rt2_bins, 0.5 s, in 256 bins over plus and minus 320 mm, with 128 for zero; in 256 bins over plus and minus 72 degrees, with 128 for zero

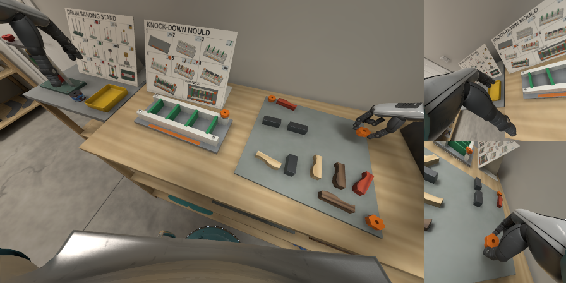R 512 -501 905, 0 -1 -100, 79 62 -1, 18, tips 15 22 124, 15 68 126, 6 43 65. L 466 365 1122, 0 0 -100, -97 -25 0, 96, tips 15 12 123, 21 -106 124, 4 -106 125. Base. Camera 163 5 1291, 57 4 -82, 7 -100 0

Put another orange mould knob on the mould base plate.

0 142 172 137 128 128 124 244 128 129 128 128 127 128 128 128 128 128 128 128 128 128 128 0 128 128 128 128 128 128 128 128 128 128 128 128
